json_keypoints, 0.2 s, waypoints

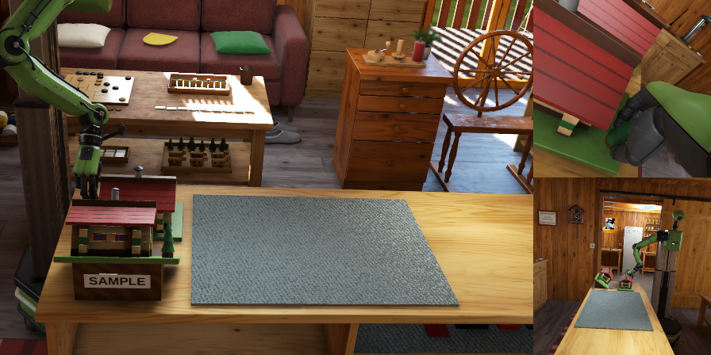R 124 -503 54, 2 -4 -100, -14 -99 4, 23, tips 14 26 124, 24 64 125, 6 64 125, -10 43 55. Base. Camera 396 -2124 1036, 11 87 -49, 99 -9 8
{"arm": {"points": [121.6, -498.2, 174.2, 126.5, -481.9, 53.5, 120.7, -524.0, 55.1], "thumb": [13.7, 26.5, 124.2], "index": [23.9, 64.1, 125.4], "middle": [5.5, 63.9, 124.7], "ring": [-9.9, 43.3, 55.3]}, "base": [0.0, 0.0, 0.000]}

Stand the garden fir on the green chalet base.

{"arm": {"points": [121.5, -498.0, 172.2, 125.0, -488.6, 51.9, 121.6, -516.1, 52.8], "thumb": [15.7, 38.4, 121.3], "index": [22.4, 55.3, 122.7], "middle": [5.5, 60.9, 123.7]}, "base": [-0.1, 0.0, 0.000]}
